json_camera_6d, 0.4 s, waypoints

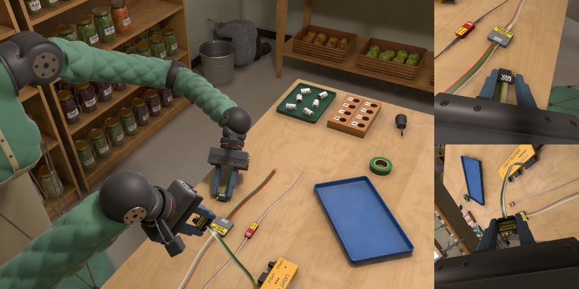R -28 156 832, 57 34 75, -60 80 9, 32. L 16 134 1175, -19 96 -19, -96 -14 25, 32. Camera 874, -5 -77 -64
{"right": {"position": [-0.028, 0.156, 0.832], "rotation": [0.568, 0.501, -0.653, -0.596, 0.798, 0.093], "gripper": 0.032}, "left": {"position": [0.016, 0.134, 1.175], "rotation": [-0.211, -0.232, -0.950, -0.958, -0.144, 0.248], "gripper": 0.032}}

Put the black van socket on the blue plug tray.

{"right": {"position": [-0.028, 0.156, 0.832], "rotation": [0.568, 0.501, -0.653, -0.596, 0.797, 0.093], "gripper": 0.000}, "left": {"position": [0.015, 0.121, 1.165], "rotation": [-0.217, -0.237, -0.947, -0.954, -0.152, 0.257], "gripper": 0.000}}
